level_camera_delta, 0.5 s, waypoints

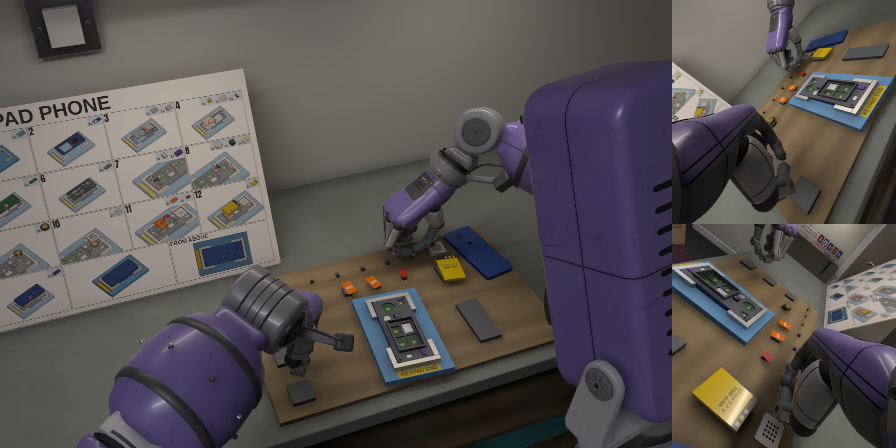R 118 750 845, 0 100 0, -94 0 -35, 0, tips 17 37 106, 19 54 108, 6 43 73, -10 40 65. L -38 717 607, 0 100 0, -16 0 -99, 0, tips 18 -37 106, 19 -58 108, 7 -44 74, -10 -40 66. Base. Camera 761, 0 63 78, 100 0 0

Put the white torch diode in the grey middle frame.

R500496500500500500501t500502499i500498499m500500498r500500498 L500499499500500500501t500500500m500500499r500500500 B500500500
